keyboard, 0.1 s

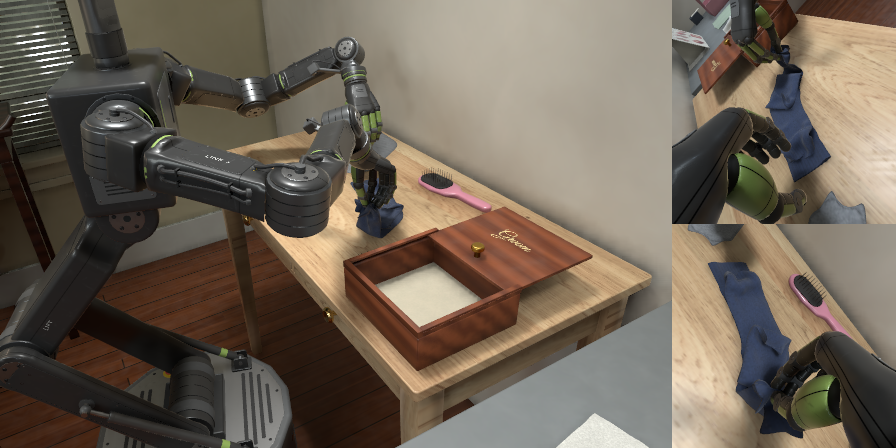R 35 567 1060, -7 100 -7, 67 9 74, 0, tips 16 42 122, 21 56 125, 4 55 124, -13 52 122, -28 54 109. L 24 535 1337, -1 100 0, -24 0 97, 45, tips 15 -17 124, 21 -77 125, 4 -77 125, -13 -77 122, -28 -79 109. Base. Camera 647, -3 51 86, 100 6 0

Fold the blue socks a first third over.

R> d5 f2 w14 k1 q1 j1
